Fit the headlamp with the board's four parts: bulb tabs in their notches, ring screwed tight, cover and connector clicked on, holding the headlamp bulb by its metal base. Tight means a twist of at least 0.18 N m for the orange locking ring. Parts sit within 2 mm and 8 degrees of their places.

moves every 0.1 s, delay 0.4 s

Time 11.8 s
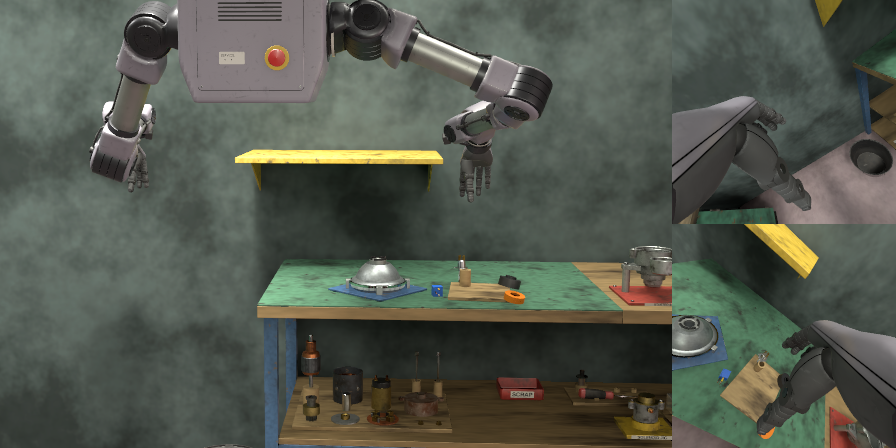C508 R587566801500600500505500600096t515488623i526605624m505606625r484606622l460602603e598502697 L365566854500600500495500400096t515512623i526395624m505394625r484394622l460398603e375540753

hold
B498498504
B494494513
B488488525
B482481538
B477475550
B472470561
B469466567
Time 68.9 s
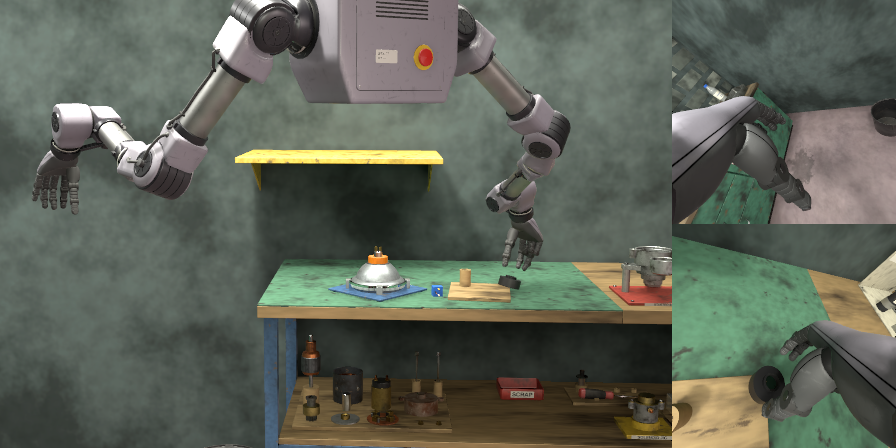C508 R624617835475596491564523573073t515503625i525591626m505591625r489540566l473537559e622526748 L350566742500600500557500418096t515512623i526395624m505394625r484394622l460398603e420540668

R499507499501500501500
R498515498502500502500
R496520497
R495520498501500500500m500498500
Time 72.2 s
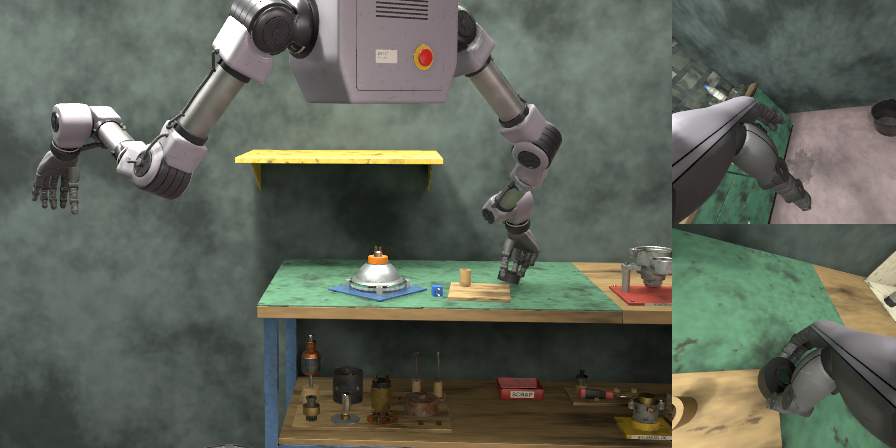C508 R621622834474596493564522574050t513512624i523577625m505577625r489540559l473538554e618530746 L350566742500600500557500418096t515512623i526395624m505394625r484394622l460398603e420540668

R439475496501483498500
R440477496502485497500
R439477496503485497500t506552480i497470491m500474490r500501500l500501500
R438479496504486497500t506548484i498472493m500476492
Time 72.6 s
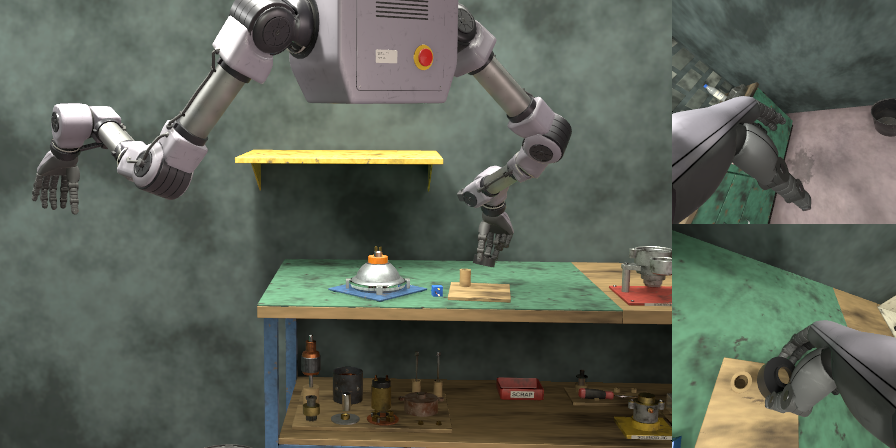C508 R601611832480597487548522585050t515512625i523577625m505577625r488542556l473539551e622528744 L350566742500600500557500418096t515512623i526395624m505394625r484394622l460398603e420540668

R438481496504488496500t505543487i498475493m500478493
R438487495505490496500t505541489i498476494m500479494
R437493495506491496500
R439500494506492496500
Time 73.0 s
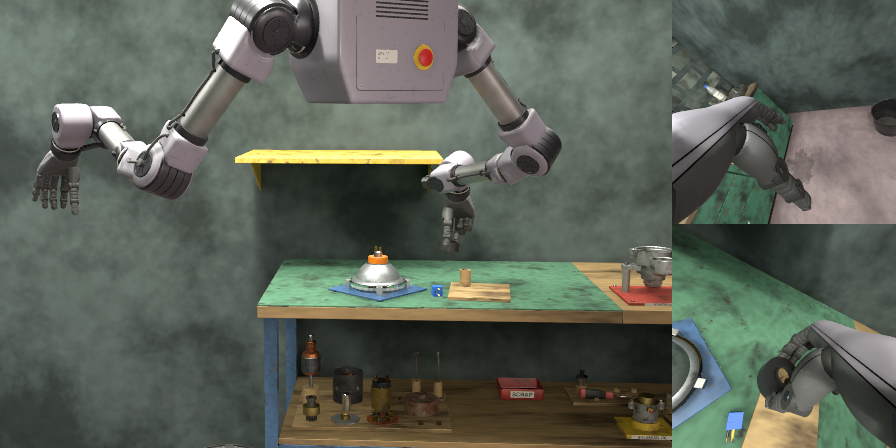C508 R576601830487598486528517595050t515512625i523577625m505577625r488543556l472540551e614536741 L350566742500600500557500418096t515512623i526395624m505394625r484394622l460398603e420540669

R446504495506494496500
R461504497505496497500t504544487i498475494m500479493
R475503498503497499500t504549483i498472492m500476491
R488502500t505554480i497470491m500474490
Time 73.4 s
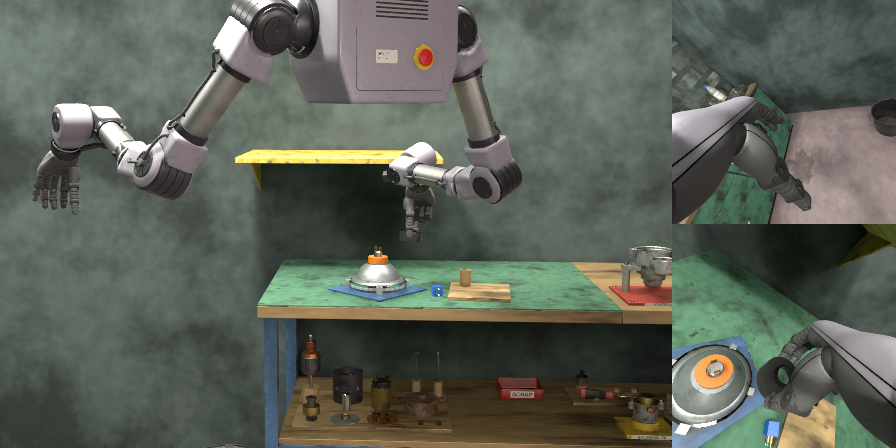C508 R550595828495600492513508599050t516511625i523577625m505577625r488543556l472540551e588551736 L350566742500600500557500418096t515512623i526395624m505394625r484394622l460398603e420540668

R495501500501499500500t505556478i497469490m500473489
R498501500
R499501499
hold
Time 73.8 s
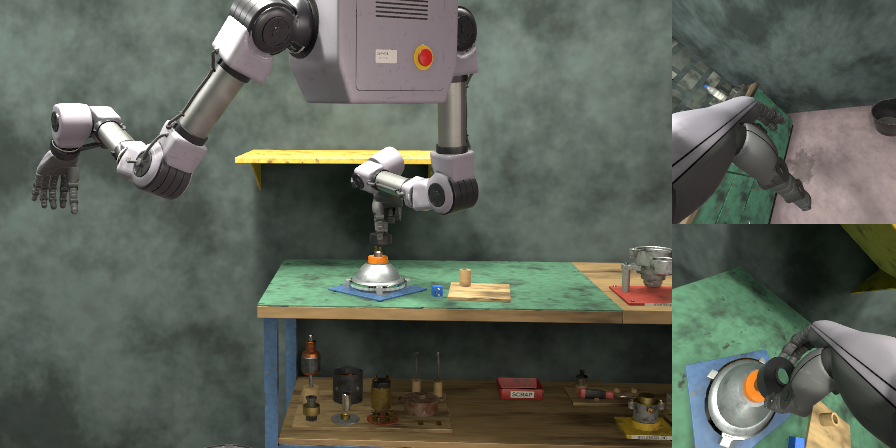C508 R532596827500600499506501600050t516511625i523577626m505577625r488543556l472540551e567556730 L350566742500600500557500418096t515512623i526395624m505394625r484394622l460398603e420540668

Rt507549483i498472492m500475491r500500499l500500499
Rt506542488i498477494m500479493
Rt506541488m500480493
hold
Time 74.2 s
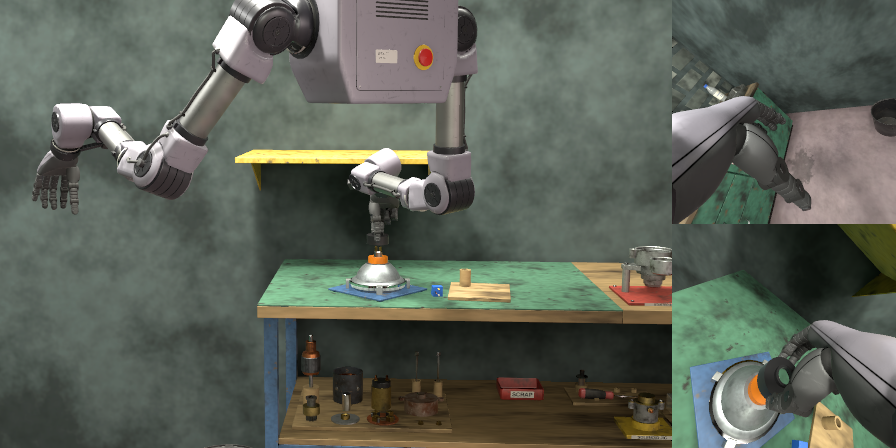C508 R530596827500600500506500600050t514511625i523576625m505577625r488543556l472540551e565556730 L350566742500600500557500418096t515512623i526395624m505394625r484394622l460398603e420540668

hold
R501510500499500498500t504547485i498474493m500478492r500500501l500500501
R502520500499500497500t505552482i498472492m500475491
R501525500t505556478i497469490m500473489
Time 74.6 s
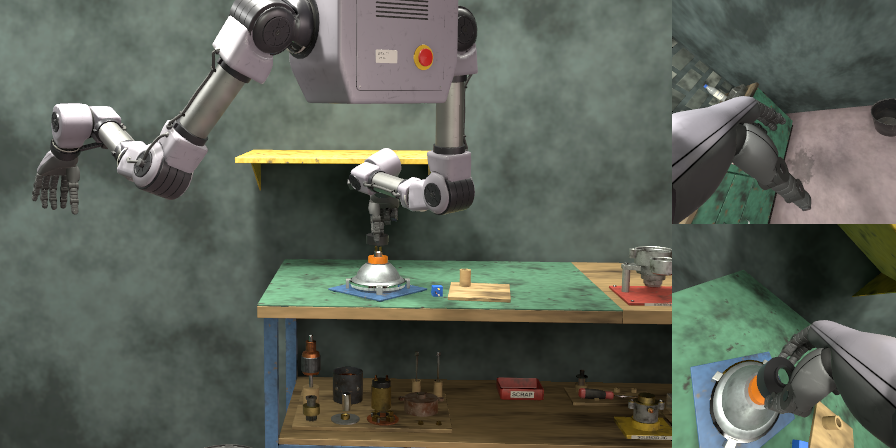C508 R530596827500600500506500600050t516511625i523576625m505577625r488543555l472540550e565556730 L350566742500600500557500418096t515512623i526395624m505394625r484394622l460398603e420540668

R500524500
R500520500
R500513500t507556478
R500506500
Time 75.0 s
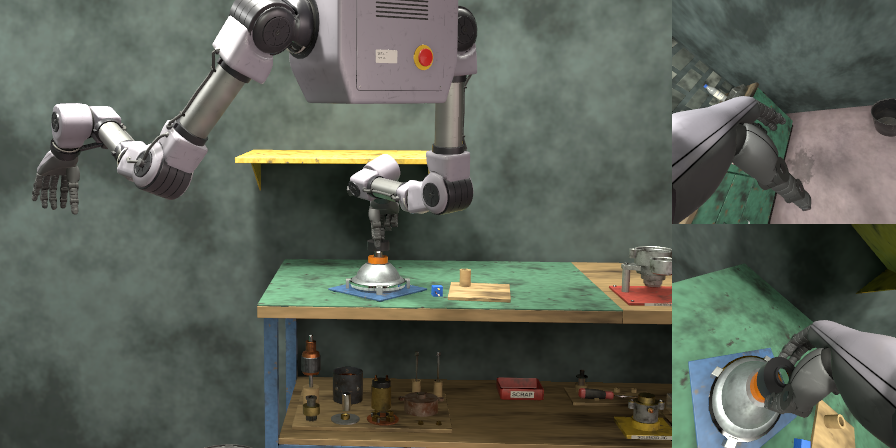C508 R531602827503600499505501600050t516511624i523576625m505576625r488543556l472540551e564556730 L350566742500600500557500418096t515512623i526395624m505394625r484394622l460398603e420540668

Rt506550483i498473492m500476491r500500499l500500499
Rt506542488i498477494m500480493
Ri498477495
hold
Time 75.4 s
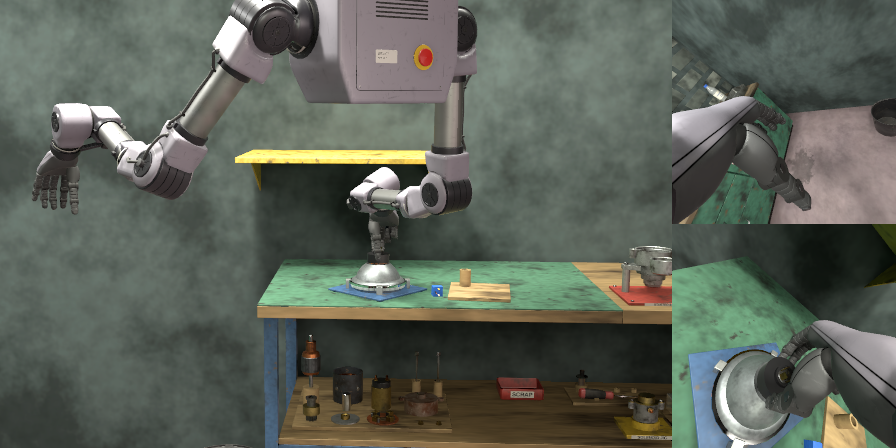C508 R531609827503600499505501600050t514511624i523576625m505576625r488543556l472540551e564556729 L350566742500600500557500418096t515512623i526395624m505394625r484394622l460398603e420540668

R500503500
R500506500t504547485i498474493m500477492r500500501l500500501
R500508500t505552482i498472492m500475491
R500510499t505557478i498470491m500474490
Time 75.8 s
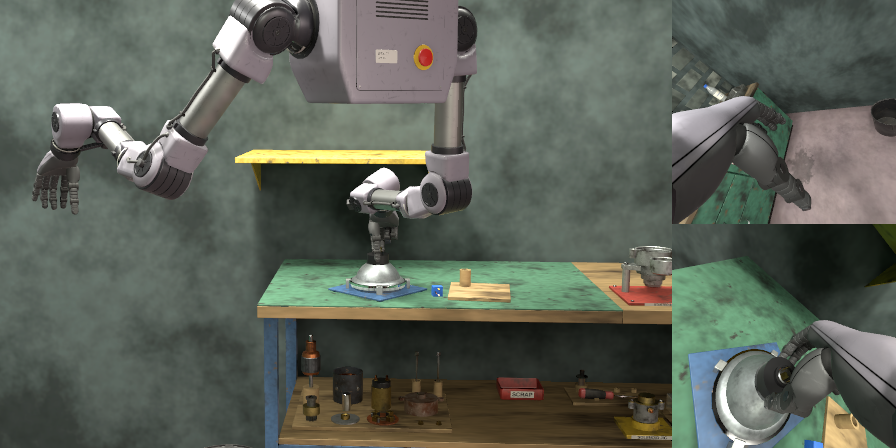C508 R531609827503600499506501600050t516511624i523577626m505576625r488543555l472540550e564556729 L350566742500600500557500418096t515512623i526395624m505394625r484394622l460398603e420540668

R501512498
R501513498
R501513498
hold
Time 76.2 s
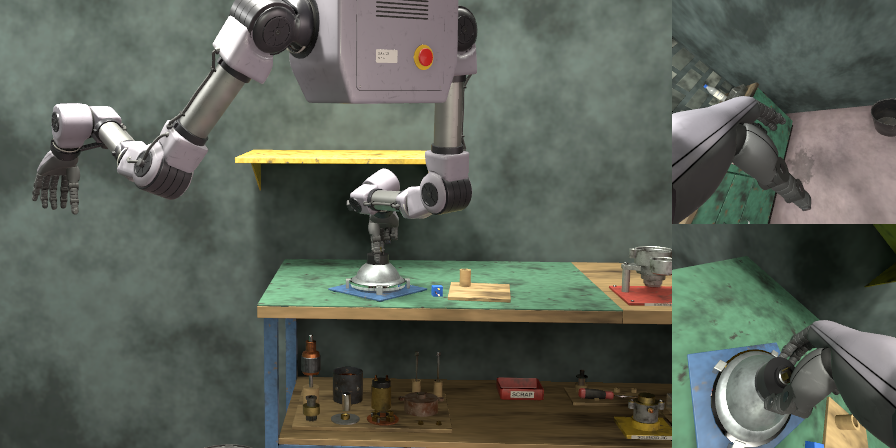C508 R531610827502600499506501600050t516510624i523575625m505575624r488543556l472540551e564556729 L350566742500600500557500418096t515512623i526395624m505394625r484394622l460398603e420539668

R501513498
hold
hold
hold
R501510497
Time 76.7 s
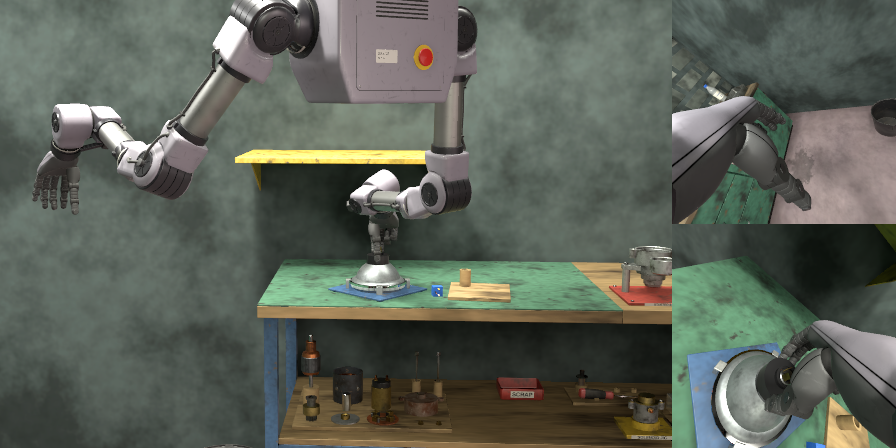C508 R531610827502600499506501600050t514508624i523573625m505574624r488543556l472540551e563556730 L350566742500600500557500418096t515512623i526395624m505394625r484394622l460398603e420540668

R501507497
R501504497
R501502497
R501500498
R501498498
R501497499
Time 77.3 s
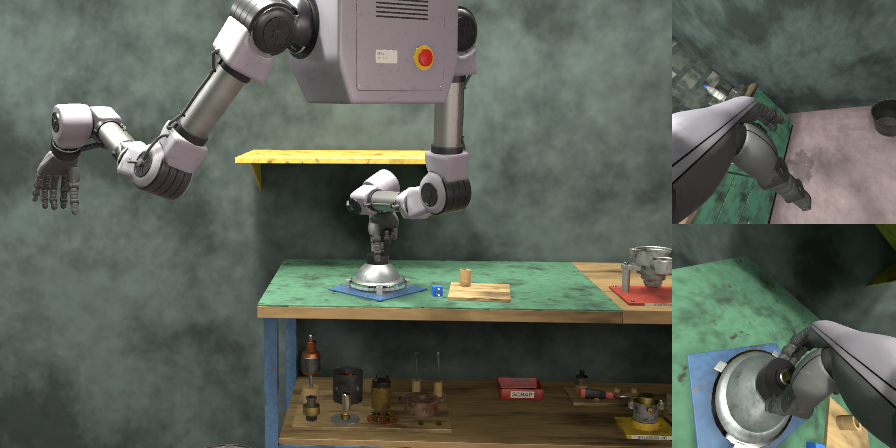C508 R531610827502600499506501600050t514508624i523573625m505574624r488543556l472540551e563556730 L350566742500600500557500418096t515512623i526395624m505394625r484394622l460398603e420540668

Rt506557479i498470490m500474490
hold
hold
Rt502531495i499484497m500486496
R501497499t501500500i500499500m500499500
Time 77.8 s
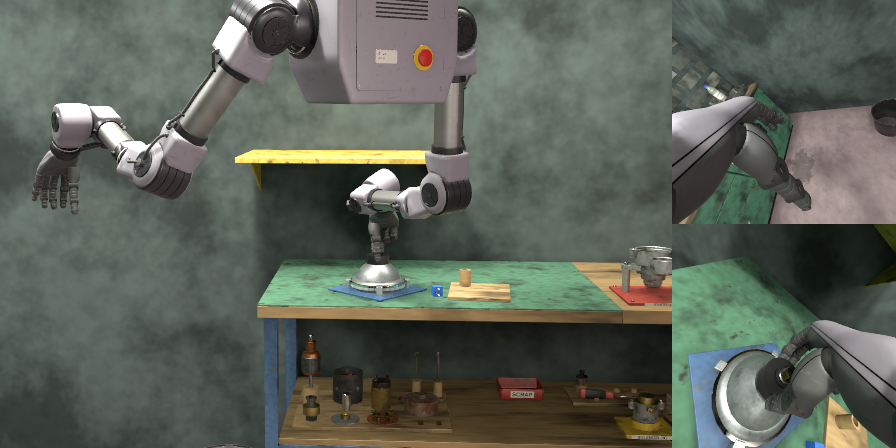C508 R531610827502600499506501600050t514510624i523575626m505575625r488543556l472540551e564556729 L350566742500600500557500418096t515512623i526395624m505394625r484394622l460398603e420540669

Rt500499500i500501500m500501500
hold
Rt499500500i500499500
R500499500t500499500i500499500m500500499
Rt500496499i500503499m500504499
Ri501507499m500508499r500498504l500499504
Rt500497500i501511499m500511500r500499505l501497505
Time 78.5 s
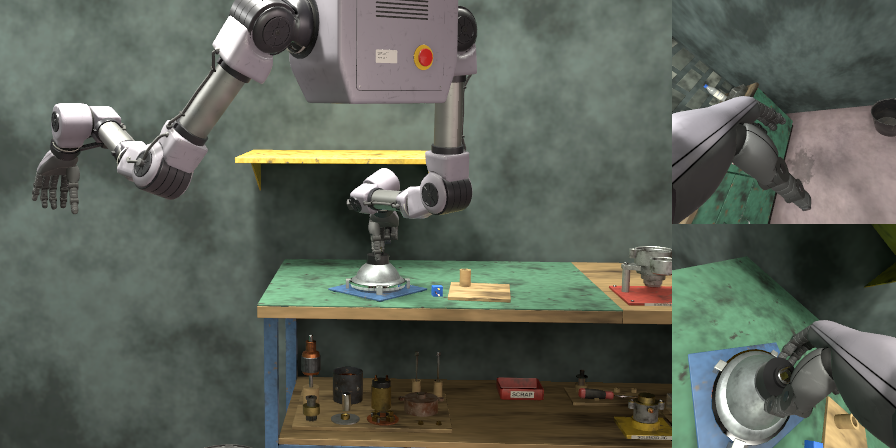C508 R531609827502600499506501600055t515508624i523578626m505578626r488543556l472540551e564556729 L350566742500600500557500418096t515512623i526395624m505394625r484394622l460398603e420540668

Rt500497501i501510500m500511501r500499505l501498506
Ri501507500r500499505l500499504
R500499500i500503500r500499505l500500503
R500489500t501500500m500499500r500499504l500500502
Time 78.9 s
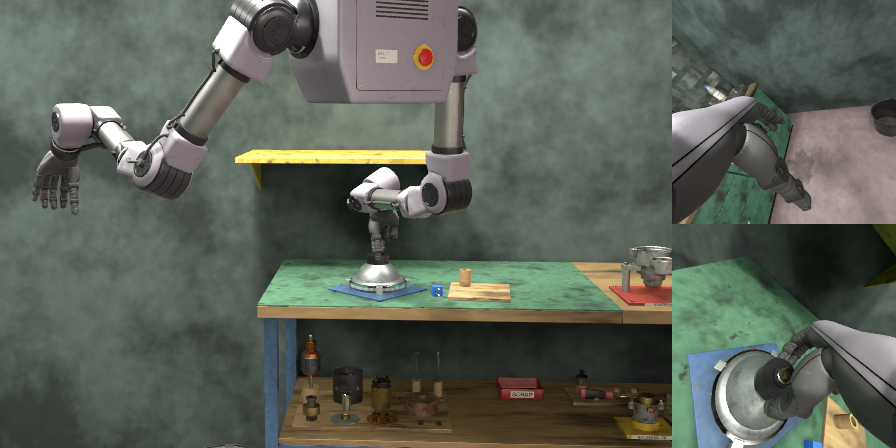C508 R531609827503600499506501600061t514505624i524581625m505582625r488543557l472540552e564556729 L350566742500600500557500418096t515512623i526395624m505394625r484394622l460398603e420540668

R502480499500503500500m500499500
R513484494503513504500
R524495487506524507500
R532508482508532508500
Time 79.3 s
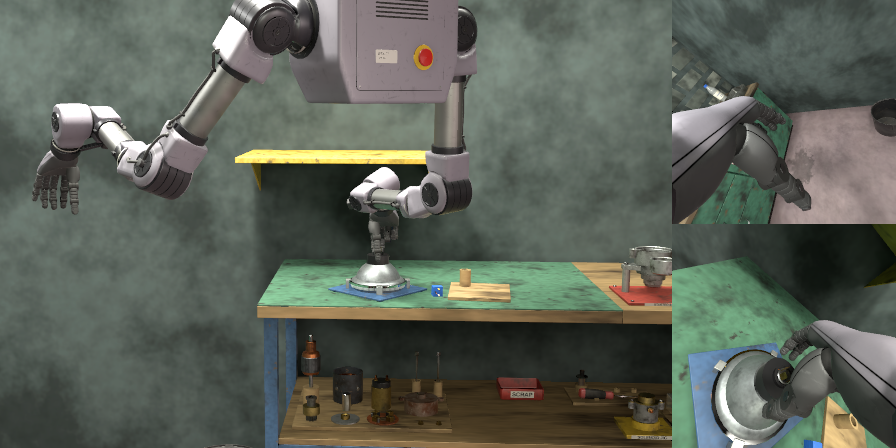C508 R531609827503600499506501600075t514502625i525591625m505593626r489541564l473538558e564556729 L350566742500600500557500418096t515512623i526395624m505394625r484394622l460398603e420540668

R534515481510535509500
R534518481512536508500
R534519480513536506500
R533518481514536504500
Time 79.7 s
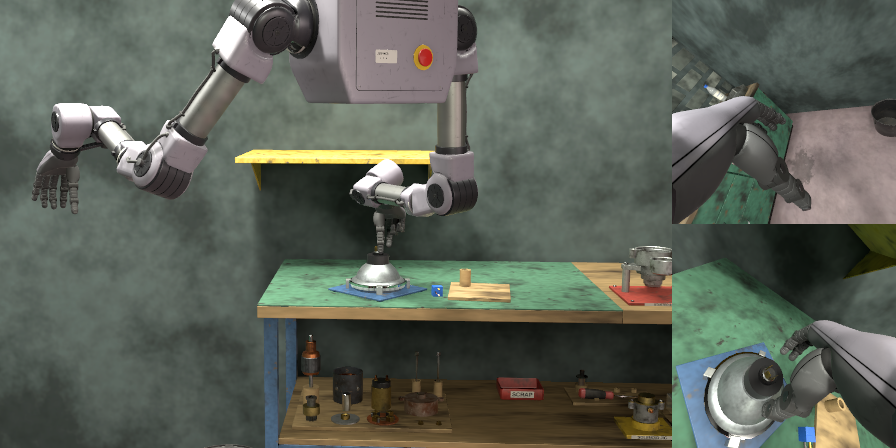C508 R536603824497600503524498597074t515502625i525592625m505592626r489540566l473538559e568556725 L350566742500600500557500418096t515512623i526395624m505394625r484394622l460398603e420540669

R532518481514536503500t500501500i500497500m500498500
R531518482513535501500t500505500i499494500m500495500
R526516484512531500500t500508500i499494500m500492500
R519511489509524499500t500509500i499494500m500495500
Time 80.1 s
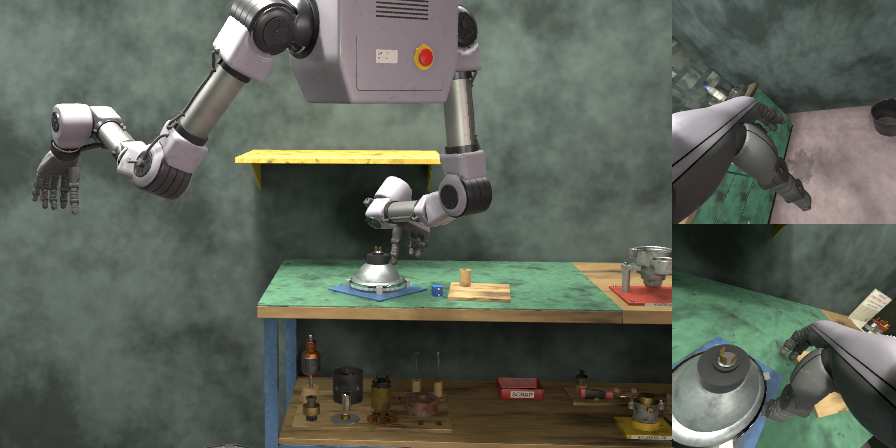C508 R550610817493597522569489571074t515502625i525592625m505592626r489540566l473538559e573556716 L350566742500600500557500418096t515512623i526395624m505394625r484394622l460398603e420540668

R512507493506515499500t500504500i499494500m500495500
R507504497503508499500t500504500m500496500
R503502498501504500500t500510499i500495500m500494499r500500499
R501501499t499500500i500499500m500499500r500500501
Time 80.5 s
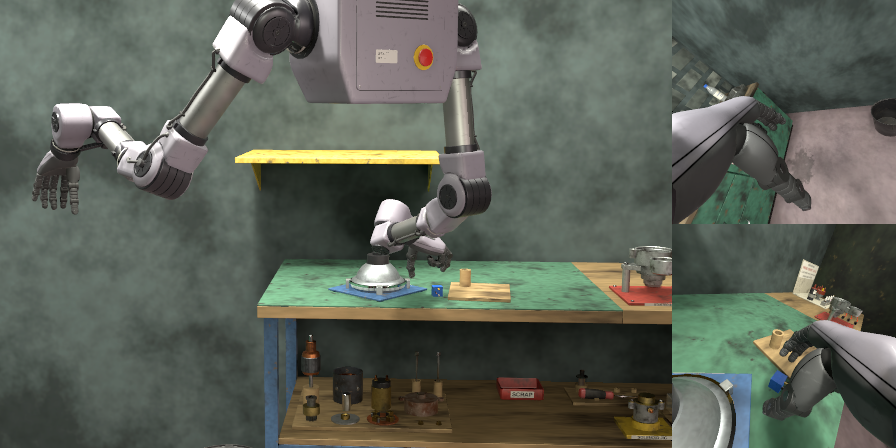C508 R564617810506591541594481527065t515506625i524586625m505587626r489540566l473538559e571556714 L350566742500600500557500418096t515512623i526395624m505394625r484394622l460398603e420540668

Rt500502500i500499500m500498500r500500501
Rt500496500i500502500m500501500r500500501
hold
Ri500501500
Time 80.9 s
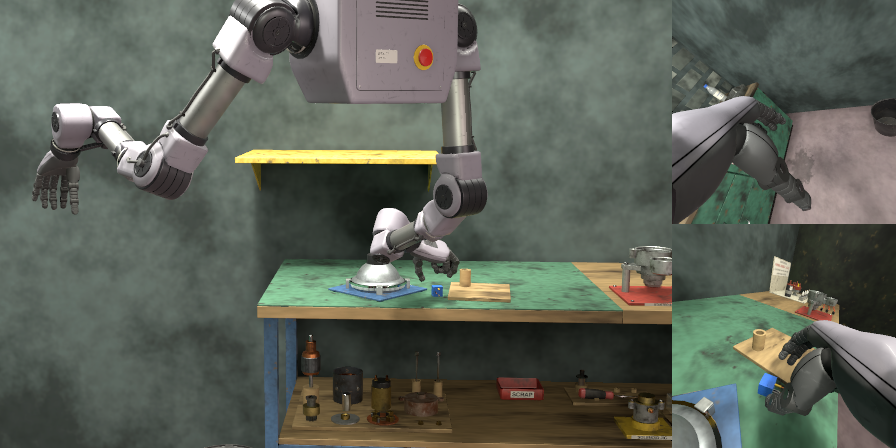C508 R568619808514588545597479511051t515514624i524580625m505581625r489540566l473538559e570556715 L350566742500600500557500418096t515512623i526395624m505394625r484394622l460398603e420540668

hold
R500501501499500500500t500502500i500498500m500498500
R501505506495501499500t500506500i500495500m500495500
R502510511490502498500
R503516513491502499500t500505500i500495500m500495500
R504519511494501500500t500504500i500495500m500495500
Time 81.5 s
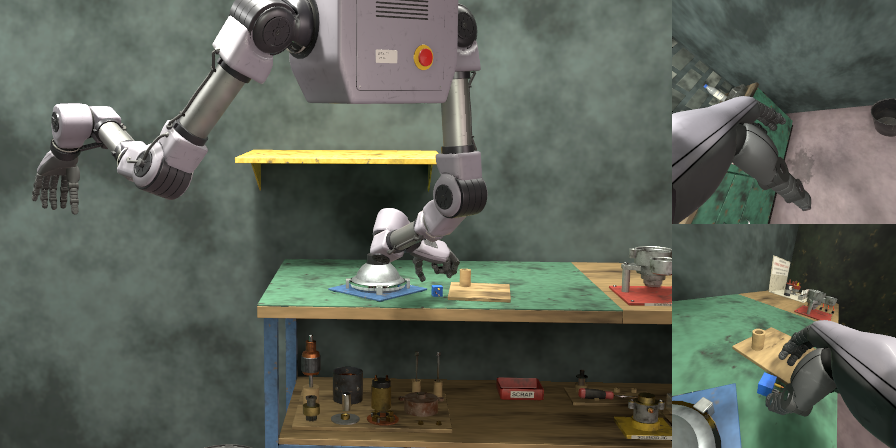C508 R568619808514588545597479511053t515513624i524581625m505581625r489540566l473538559e570556715 L350566742500600500557500418096t515512623i526395624m505394625r484394622l460398603e420540668

R503517506m500495500
R502512505499500500500t500503500i500496500m500495500
R501506503t500504500i500496500m500495500
Rt500504500i500496500m500495500
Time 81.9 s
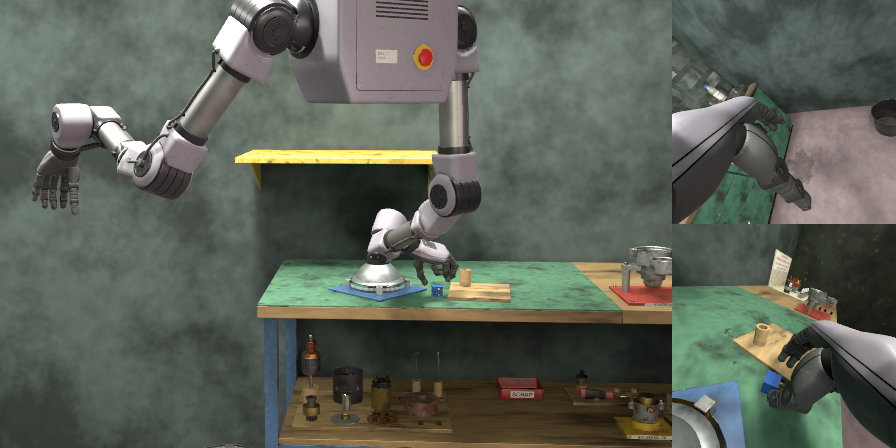C508 R568623812516592536597479511042t515518624i523576625m505575625r489540566l473538559e567556722 L350566742500600500557500418096t515512623i526395624m505394625r484394622l460398603e420540668

Rt500504500i500496500m500495500
Rt500504500i500496500m500495500
Rt500504500i500496500m500495500
Rt500504500i500496500m500495500
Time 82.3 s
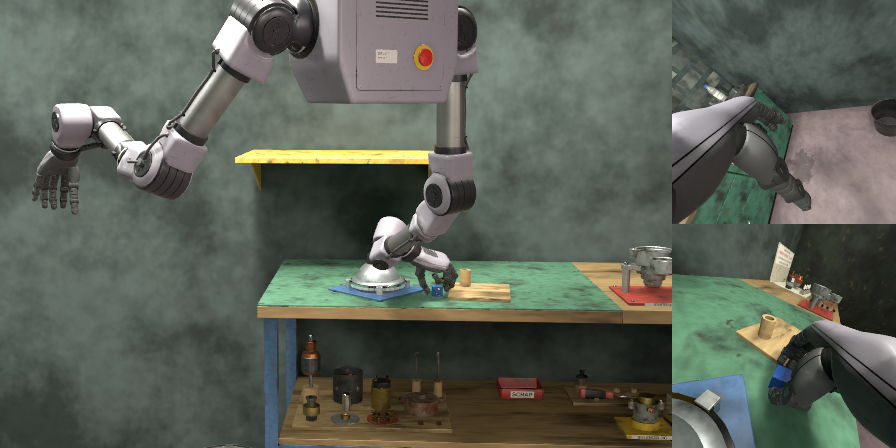C508 R570629814516593533597479511033t515522624i523570625m505569625r489540566l473538559e566556727 L350566742500600500557500418096t515512623i526395624m505394625r484394622l460398603e420540668

Rt500499500i500495500m500501500
Rt500505499i500498500m500498499r500500499
Rt501514496i500495498m500494497r500500497l500500498
Rt502522494i499492497m500490496
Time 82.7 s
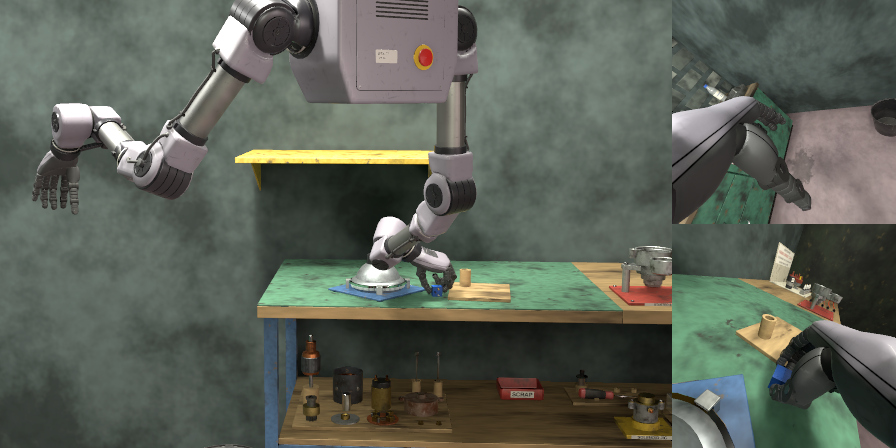C508 R570629814516593533597479511023t515526624i522566625m505564625r489540566l473538559e566556727 L350566742500600500557500418096t515512623i526395624m505394625r484394622l460398603e420540668

Rt502522493i499491497m500490496r500500497l500500497
Ri499490497m500489496r500500497
R500498500l500500498
R500488500499499500500r500500497l500500498
